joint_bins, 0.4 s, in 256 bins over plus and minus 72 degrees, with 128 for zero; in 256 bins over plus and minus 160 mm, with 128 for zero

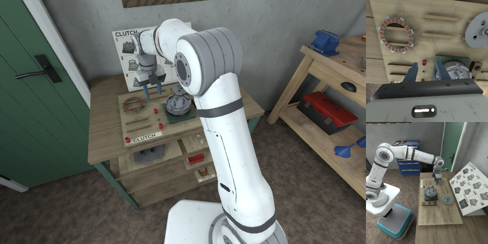R joints -35 33 78 0 70 0, 558 345 105, -1 -1 -100, 58 -82 0, 48. Torso joints 401. Camera 1 158 569, 65 6 -76, 10 -100 0

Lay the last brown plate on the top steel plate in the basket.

118 145 102 128 137 124 110 128
